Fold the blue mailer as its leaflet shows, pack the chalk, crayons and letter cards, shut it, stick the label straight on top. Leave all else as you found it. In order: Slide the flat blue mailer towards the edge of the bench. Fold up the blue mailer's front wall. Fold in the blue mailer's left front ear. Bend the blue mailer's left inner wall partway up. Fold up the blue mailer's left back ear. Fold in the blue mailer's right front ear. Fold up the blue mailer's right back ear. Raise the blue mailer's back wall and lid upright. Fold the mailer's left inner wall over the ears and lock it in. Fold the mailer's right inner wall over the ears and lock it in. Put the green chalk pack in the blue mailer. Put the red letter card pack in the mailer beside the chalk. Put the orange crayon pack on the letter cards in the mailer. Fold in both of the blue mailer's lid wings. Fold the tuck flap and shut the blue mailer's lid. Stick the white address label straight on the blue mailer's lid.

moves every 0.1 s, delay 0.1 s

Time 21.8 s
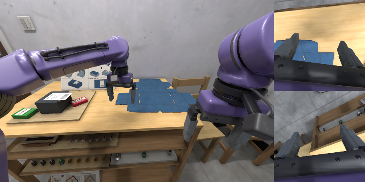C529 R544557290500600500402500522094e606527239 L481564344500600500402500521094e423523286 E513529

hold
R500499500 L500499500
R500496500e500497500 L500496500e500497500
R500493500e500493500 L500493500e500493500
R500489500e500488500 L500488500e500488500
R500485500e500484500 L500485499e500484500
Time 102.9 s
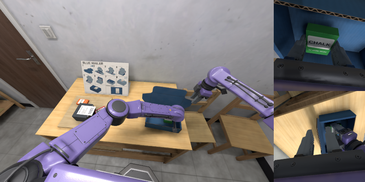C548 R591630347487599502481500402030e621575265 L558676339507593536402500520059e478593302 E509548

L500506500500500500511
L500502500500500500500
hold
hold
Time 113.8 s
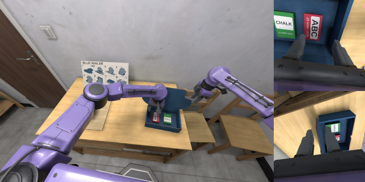C548 R590630347486599502481500402030e621575265 L526656345500600501405500531065e447575317 E509548

L427495504499520501500e432493501
L426500504499520501500e434498495
L426500506500520501500e434499489
L426500508500520501500e438500485
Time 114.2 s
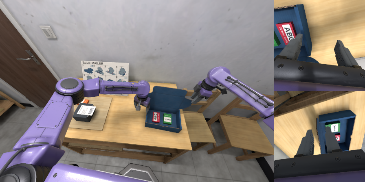C548 R591629347486599502481500402030e621575265 L501653346500600500415500553079e423573316 E509548

L427500510500520501500e441503480
L427500513499520501500e447503478
L428500515499520501500e452504476
L429500517499520501500e456503474
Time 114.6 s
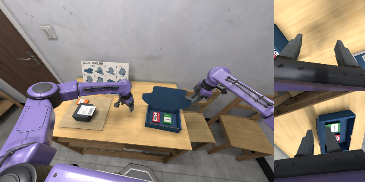C548 R591630347486599502481500402030e621575265 L478654349500600501429500570079e407574310 E509548

L430500517500520500500e461502474
L429500518500520500500e466504474
L429500518500519501500
L429500518500519501500
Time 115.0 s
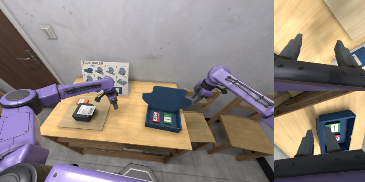C548 R591629347486599502481500402030e621575265 L452653356501600500449500586079e393575301 E509548

L430501518500520501500
L431500518500520500500e483504482
L431500518500520500500
L430500518500520500500
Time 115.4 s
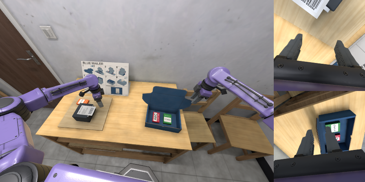C548 R591630347486599502481500402030e621575265 L427654362500600500471500596079e385576293 E509548

L430500519501520501500
L430500518501520501500
L431502518501519501500e501507500
L436509517500518500500
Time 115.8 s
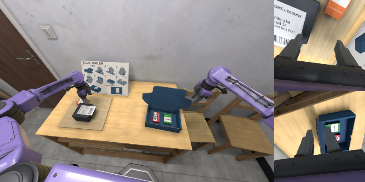C548 R591629347487599502481500402030e621575265 L402653369500600500495500600079e382576290 E509548

L445517515500515501500
L465516509500510501500
L484508505
hold
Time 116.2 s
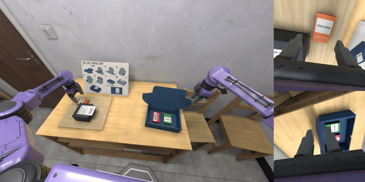C548 R591629347487599502481500402030e621575265 L381658374500600499515501599079e386580293 E509548

hold
hold
hold
hold
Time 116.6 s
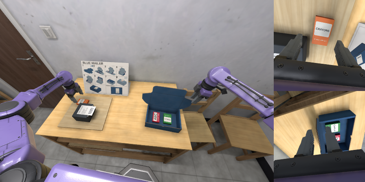C548 R591629347486599502481500402030e621575265 L380658374500600500515500599079e386581294 E509548

L500518504
L501534506501501500500
L501544506
L500540503
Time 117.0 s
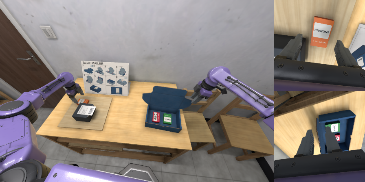C548 R591629347487599502481500402030e621575265 L380666376500600500516500599079e390585297 E509548

L500531501500500500500
L500522500
L500512500
hold
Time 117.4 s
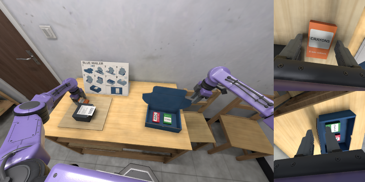C548 R591629347487599502481500402030e621575265 L381676376500600500516500599079e395590300 E509548

hold
L500500500500500500497
L500500500500500500496
hold
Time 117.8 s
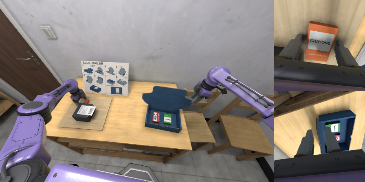C548 R591629347487599502481500402030e621575265 L380677376500600500516500599075e395590300 E509548

L500500500500500500497
hold
L500500500500500500497
hold
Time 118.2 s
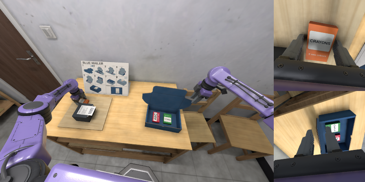C548 R591630347487599502481500402030e621575265 L380677376500600500516500599072e395590300 E509548

L501499500500500500497
hold
L500499500500500500497
hold
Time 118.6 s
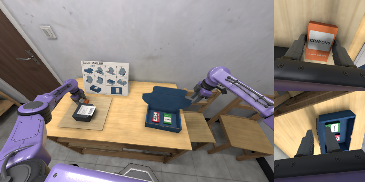C548 R591629347487599502481500402030e621575265 L381677376500600500516500599066e395590300 E509548

L500500500500500500497
hold
L500500499500500500497
hold
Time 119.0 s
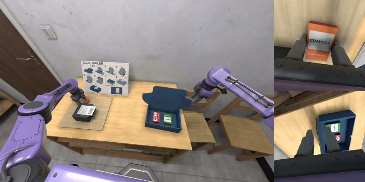C548 R591629347487599502481500402030e621575265 L381677376500600500516500599060e395590300 E509548

L499500500500500500497
L500500500
hold
hold
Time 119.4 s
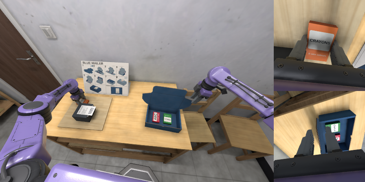C548 R591629347487599502481500402030e621575265 L380677376500600500516500599055e395590300 E509548

hold
L500473500e486488491
L504448499500499500500
L517433495501494500500
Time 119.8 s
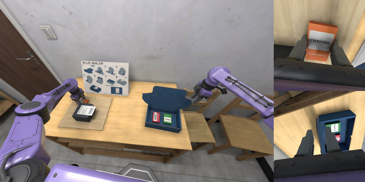C548 R591630347487599502481499402030e621575265 L381670376500600500516500599055e391586297 E509548

L536442489500488500500
L555462484500482500500
L567480481499480500500e490489489
L573494479499479499500
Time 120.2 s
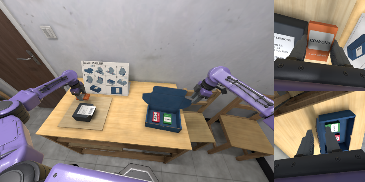C548 R591629347486599502481500402030e621575265 L397654372499600501498499600055e383577292 E509548

L575498479499479499500
L575500478499479499500
L576500478500479500500
L576500478500479499500e514499515
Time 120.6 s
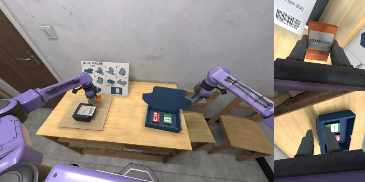C548 R591630347487599502481500402030e621575265 L424654364500600501472499596055e385576293 E509548

L576500479500479499500e519498520
L575500479499479499500e523498522
L574500479499479500500e528497524
L574499479499479500500e532497525
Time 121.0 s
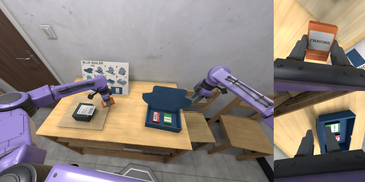C548 R591629347487599502481500402030e621574265 L451653357500600500448499585055e393574301 E509548

L574499479500479499500e539497527
L574499480500479499500e543496526
L575499481500479499500e548496525
L575500484500479499500e554496524
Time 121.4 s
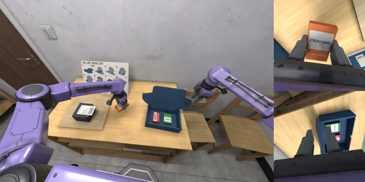C548 R591629347487599502481500402030e621575265 L478653349500600500427500569055e408573310 E509548

L575500486500479499500e559498521
L576499490500479500500e563500515
L576499492500479500500e567502511
L577500494500479499500e570502506
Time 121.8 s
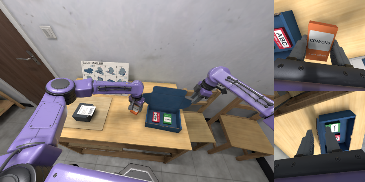C548 R591630347487599502481500402030e621575265 L505654345499600500412499548055e431573317 E509548

Re500501499 L576503495501479499500e571506499
L572513496501480499500e570513492
L563525496501482499500e567524487
L542541497500488499500
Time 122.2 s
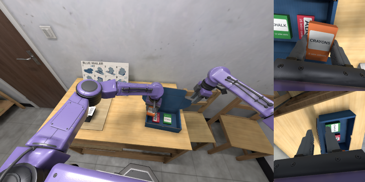C548 R590630347487599502481500402030e621575265 L531658343499600500403499524055e456577315 E509548

L521549499
L504544501
L499531502
L498516502
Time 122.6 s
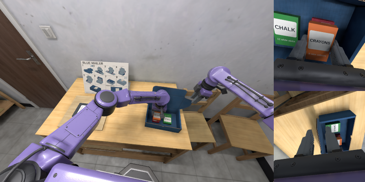C548 R590629347487599502481500402030e621575265 L536672343500600500402500519055e465585311 E509548

L499507501501500500511
hold
hold
hold
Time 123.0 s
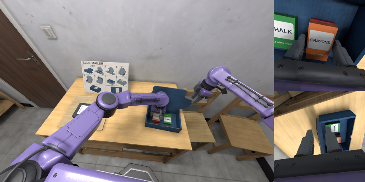C548 R590629347486599502481500402030e621575265 L536674343500600500402500519066e466587310 E509548

hold
hold
hold
L499473500e490487506
L497448500500502499500e481471512
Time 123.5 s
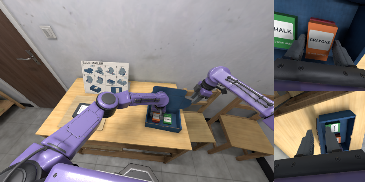C548 R591629347486599502481500402030e621575265 L536674343500600500402500519066e465587311 E509548

L488433500503511496500e463461518
L476441498505522492464
L460458497507530489500
L447473496507534488500e414487507
